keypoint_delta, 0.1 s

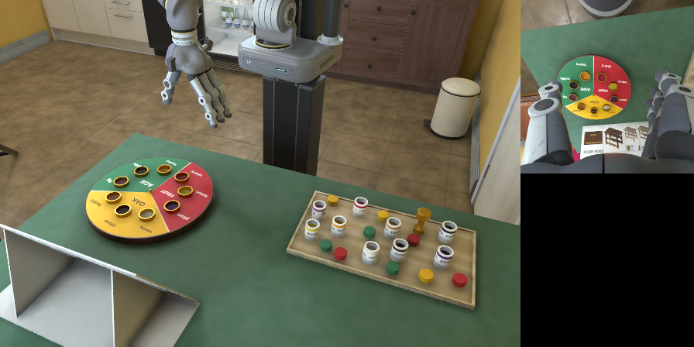R -181 529 993, 0 100 0, 84 0 -54, 152, tips 0 -92 176, 30 90 178, 0 90 178, -30 90 178. Base. Camera 769, 0 60 80, 100 1 0

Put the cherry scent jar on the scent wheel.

R501500500499500499499500499 B500500530
